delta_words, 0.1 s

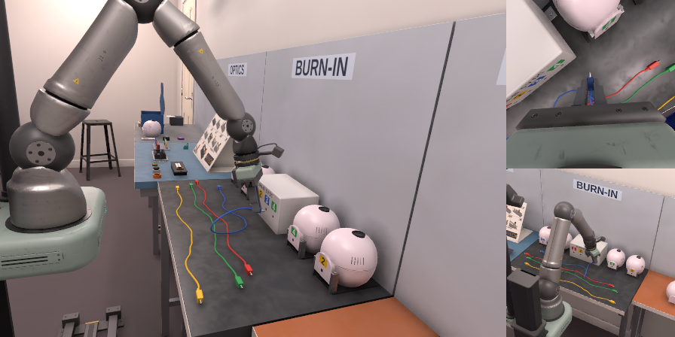R 33 329 803, 25 97 -5, -20 0 -98, 11. Base. Camera 425, 2 27 96, 100 -7 0

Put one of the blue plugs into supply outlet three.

R left 5 away 38 ccw 9 close 11
